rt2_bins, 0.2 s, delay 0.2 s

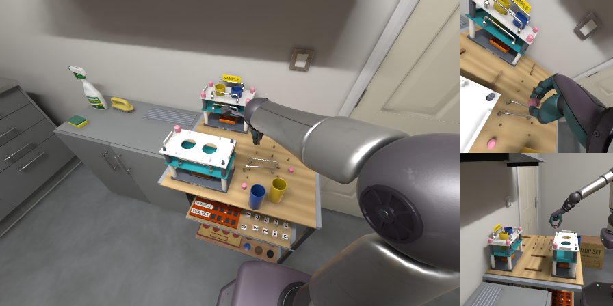R 517 218 1041, 3 0 -100, 100 -9 3, 14, tips 15 31 123, 24 60 125, 7 61 125, -10 43 56, -22 42 51. Base. Camera 17 177 1517, 64 19 -75, 28 -96 0

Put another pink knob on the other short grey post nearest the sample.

0 122 147 136 128 128 125 255 127 126 130 128 129 129 128 129 129 128 128 128 128 128 128 128 128 128
